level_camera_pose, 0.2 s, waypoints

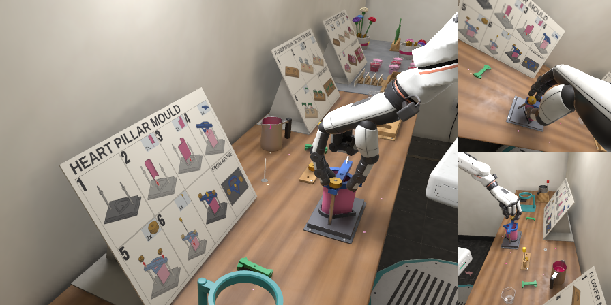R 226 424 706, 0 100 1, -80 0 60, 31, tips 22 41 176, 35 93 178, 9 93 179, -14 57 94, -30 55 85. Base. Camera 560, 0 46 89, 100 0 0
R557606427500600501420500560031t500500500i500500500m500500500r500500500l500500500 B500500500

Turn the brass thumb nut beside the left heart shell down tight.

R559606429501600501420500560029i499498500m500496498r500500499
